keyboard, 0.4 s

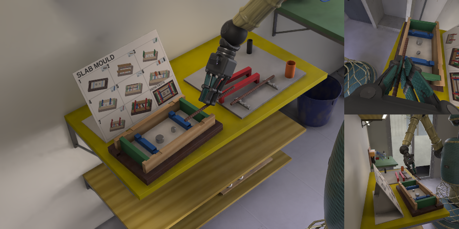R 51 1006 1155, -41 74 -53, -66 17 73, 9. Base. Camera 1141, -5 68 73, 100 7 0

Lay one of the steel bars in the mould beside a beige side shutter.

> a78 f4 s52 k3 l3 x9
